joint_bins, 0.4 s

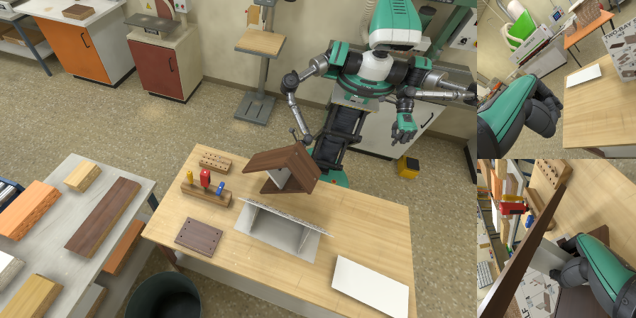R joints 75 45 -98 83 10 -67 -121, 671 -338 216, 99 -15 4, -6 -63 -78, 9, tips 12 34 124, 20 58 124, 6 59 125, -13 60 122, -28 59 110. L joints 117 47 -100 125 -126 89 -88, 487 127 404, 29 8 -96, -93 -24 -30, 0, tips 21 -44 80, 18 -48 125, 6 -44 75, -10 -40 66, -22 -39 60. Torso joints 354. Base. Camera 1399 -322 1209, -58 -18 -80, -33 94 3

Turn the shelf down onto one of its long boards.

125 124 112 132 102 118 115 0 129 128 128 128 128 128 128 128 128 128 128 128 129 129 129 128 128 128 128 128 128 128 0 128 128 128 128 128 128 128 128 128 128 128 128 128 128 128 128 128 128 128
